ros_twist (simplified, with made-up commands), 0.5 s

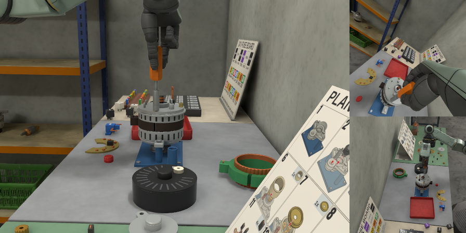R 570 -220 255, 0 0 -100, 60 80 0, 20, tips 20 36 148, 30 76 150, 8 74 150, -13 52 68. Base. Camera 238 -950 323, 45 86 -25, 89 -46 2

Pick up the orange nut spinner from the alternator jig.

twist: {linear: {x: 0.000, y: 0.000, z: 0.000}, angular: {x: 0.00, y: 0.00, z: 0.00}}
gripper: {position: 0.033}
thumb: {thumb_x: 0.000, thumb_y: -0.031, thumb_z: 0.004}
index: {index_x: 0.002, index_y: 0.025, index_z: 0.003}
middle: {middle_x: 0.000, middle_y: 0.024, middle_z: 0.003}
ring: {ring_x: 0.000, ring_y: -0.004, ring_z: 0.006}
cmd_vel: {linear: {x: 0.000, y: 0.000}, angular: {z: 0.000}}
